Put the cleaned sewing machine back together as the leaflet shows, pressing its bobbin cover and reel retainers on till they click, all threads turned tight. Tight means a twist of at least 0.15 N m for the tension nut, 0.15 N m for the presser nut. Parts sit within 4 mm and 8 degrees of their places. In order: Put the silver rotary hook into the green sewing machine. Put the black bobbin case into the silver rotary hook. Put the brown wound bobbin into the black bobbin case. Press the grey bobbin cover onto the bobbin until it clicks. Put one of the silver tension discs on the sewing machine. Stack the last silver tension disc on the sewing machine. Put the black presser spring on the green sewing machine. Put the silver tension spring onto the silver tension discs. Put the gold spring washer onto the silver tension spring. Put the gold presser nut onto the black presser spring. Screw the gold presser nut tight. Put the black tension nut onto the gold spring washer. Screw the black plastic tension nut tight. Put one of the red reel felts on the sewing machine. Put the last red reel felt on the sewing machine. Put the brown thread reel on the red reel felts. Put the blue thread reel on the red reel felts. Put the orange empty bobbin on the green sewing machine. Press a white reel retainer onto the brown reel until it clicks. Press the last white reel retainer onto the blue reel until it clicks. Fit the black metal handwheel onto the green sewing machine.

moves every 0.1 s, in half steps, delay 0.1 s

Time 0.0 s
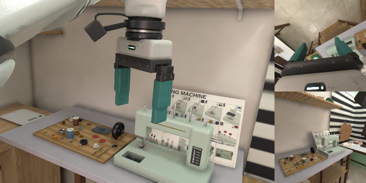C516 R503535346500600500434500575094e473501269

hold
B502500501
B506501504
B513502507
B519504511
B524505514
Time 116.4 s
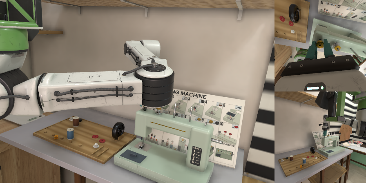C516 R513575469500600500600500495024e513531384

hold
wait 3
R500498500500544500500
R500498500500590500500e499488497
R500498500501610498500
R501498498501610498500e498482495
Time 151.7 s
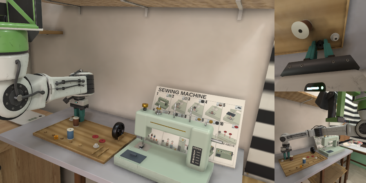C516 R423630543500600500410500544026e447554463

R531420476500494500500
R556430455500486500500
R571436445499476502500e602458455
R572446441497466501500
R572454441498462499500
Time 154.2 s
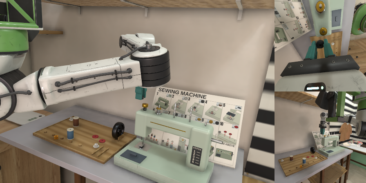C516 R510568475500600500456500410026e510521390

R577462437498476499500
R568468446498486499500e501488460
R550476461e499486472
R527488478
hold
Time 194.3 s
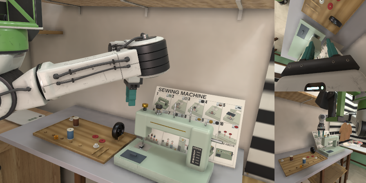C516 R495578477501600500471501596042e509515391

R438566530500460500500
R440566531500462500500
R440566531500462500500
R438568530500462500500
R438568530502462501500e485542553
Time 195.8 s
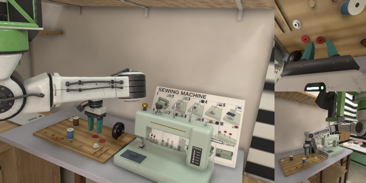C516 R455623498500600500413500550042e498544426

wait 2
R500498500
hold
R500502500
R500520500
R502536501
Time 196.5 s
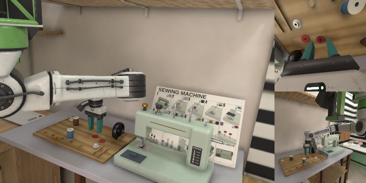C516 R455623498500600500413500550042e498544426

R502538501
R500530500
R500516500
R500504500
hold
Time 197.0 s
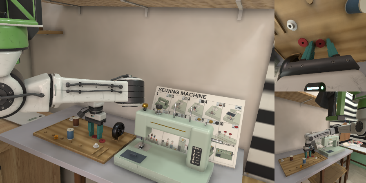C516 R455631498500600500413500550042e497549427

R500500500500500500479
hold
hold
hold
hold
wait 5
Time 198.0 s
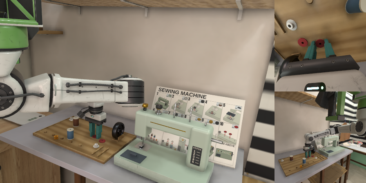C516 R455631498500600500413500550029e497549427

hold
hold
R501468498
R505438496e509460491
R523416487e520442479
R542412477e528438461
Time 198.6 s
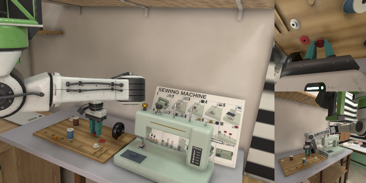C516 R456625498500600500413500550029e498545426

R558416468
R568416466
R570424463
R573422462e523448435
R573424462
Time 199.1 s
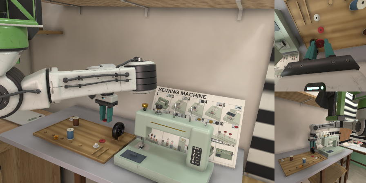C516 R471603490500600500413500550029e505532412

R572424464
R570424463
R571424461e509458441
R574426460e505458444
R575430461e503464447
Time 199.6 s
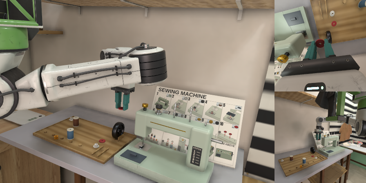C516 R489583480500600500413500550029e509520396

R578436460e501472451
R582440458e501476453
R586446453e501482453
R589452453e500486457
R591458453e499488463
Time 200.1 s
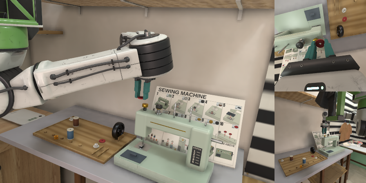C516 R511566469500600500413500550029e510513383

R591460453e498490470
R591460453501498498500e498490474
R587462452e499492481
R571470461e498494487
R552478471e498494495
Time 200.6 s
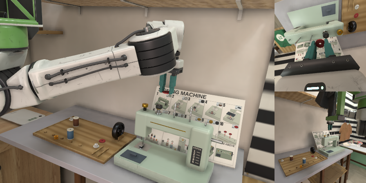C516 R535555456500600500413500549029e509510375

R528486486
hold
hold
hold
R500500500
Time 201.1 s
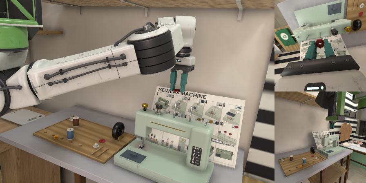C516 R542552452500600500413500549029e509509374

hold
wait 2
R500524500
R498550499
R498558499
R500548500
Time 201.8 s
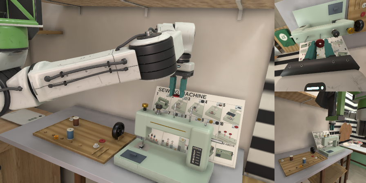C516 R542559452500600500413500549029e510512373

R500540500
R500534500e504514497
R498530499e503508499
R500530500
R501530498
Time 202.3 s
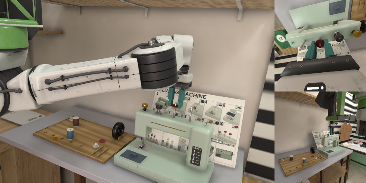C516 R542569453500600500413500549029e511518372

R500530500
R498528499
R498530499
R500528500
R500526500
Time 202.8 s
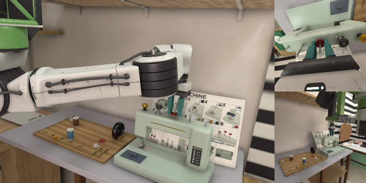C516 R542577452500600500413500549029e512522371

R500516500
R500506500
hold
hold
R500498500499500502512
hold
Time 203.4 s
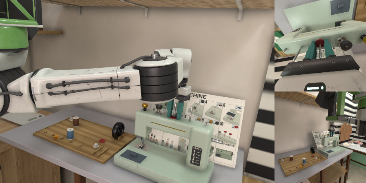C516 R542580453500600500413500549029e513525371

hold
hold
hold
hold
hold
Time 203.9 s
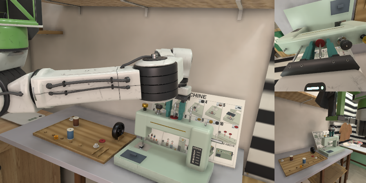C516 R542580453499600500413500549041e513525372

hold
R498470499e496474500
R498436499
R497406501
R491402504500500500500
R460432519e490458510
